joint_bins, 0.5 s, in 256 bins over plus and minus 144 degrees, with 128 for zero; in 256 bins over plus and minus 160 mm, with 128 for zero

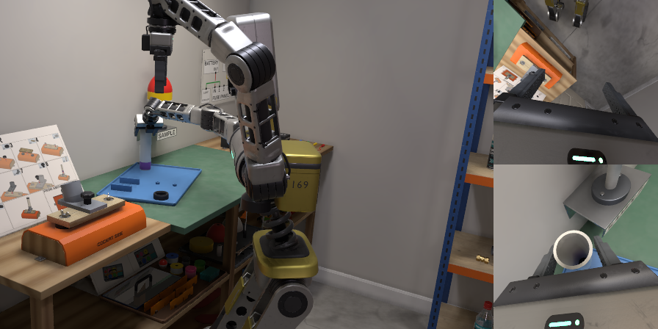R joints 87 74 -87 40 -125 55 50, 421 -830 164, 21 -71 -67, -96 -29 0, 66. L joints 169 21 -127 74 156 -115 43, 308 147 514, 0 0 -100, 0 100 0, 110. Torso joints 406. Base. Camera 241 1430 696, -11 -95 -28, -99 10 7

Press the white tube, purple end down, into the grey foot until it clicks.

129 128 128 128 128 129 127 86 128 128 128 128 128 128 128 255 128 128 128 128
